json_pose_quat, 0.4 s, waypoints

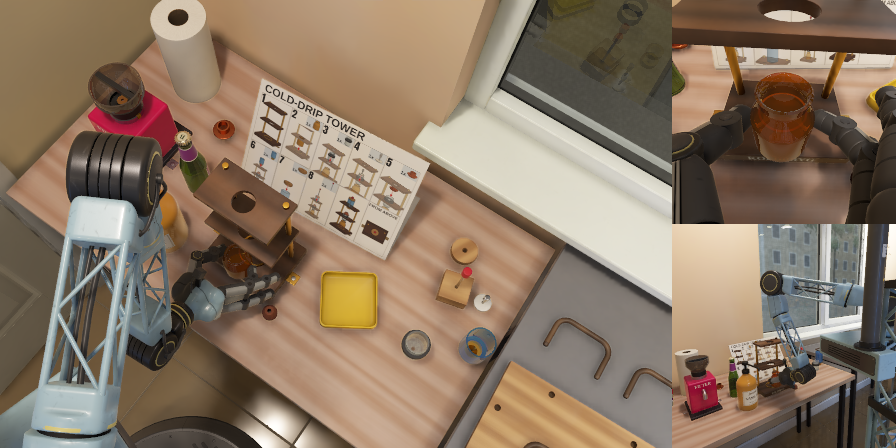R 518 316 92, 87 25 -42, 27 -96 0, 58, tips 0 -43 176, 30 98 175, 0 38 178, -30 98 175. Base. Camera 364 -162 1505, 26 27 -93, 77 -64 3
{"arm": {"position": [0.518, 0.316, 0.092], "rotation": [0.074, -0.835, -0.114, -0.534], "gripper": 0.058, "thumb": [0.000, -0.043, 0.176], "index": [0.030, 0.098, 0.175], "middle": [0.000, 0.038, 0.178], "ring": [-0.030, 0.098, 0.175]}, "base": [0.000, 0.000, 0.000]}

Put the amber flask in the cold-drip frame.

{"arm": {"position": [0.563, 0.327, 0.087], "rotation": [0.073, -0.833, -0.110, -0.537], "gripper": 0.044, "thumb": [0.000, -0.032, 0.174], "middle": [0.000, 0.019, 0.174]}, "base": [0.001, 0.000, 0.000]}
